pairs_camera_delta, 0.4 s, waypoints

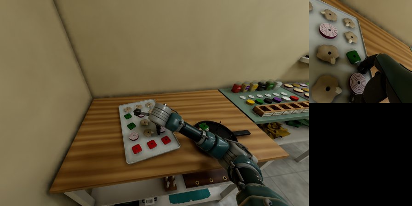R 32 136 638, 0 80 61, 25 -59 77, 58, tips 15 10 125, 24 83 125, 7 83 125, -10 40 66, -21 39 60. Base. Head -14 37. Camera 1373, 0 -79 -61

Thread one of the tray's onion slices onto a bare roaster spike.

position x=+0 y=+0 z=+0 rotation rx=-0.3 ry=+0.0 rz=-0.1 grip=-11 thumb thumb_x=+0 thumb_y=+6 thumb_z=+0 index index_x=+0 index_y=-5 index_z=+0 middle middle_x=+0 middle_y=-5 middle_z=+0 ring ring_x=+0 ring_y=+1 ring_z=-1 little little_x=+0 little_y=+0 little_z=+0
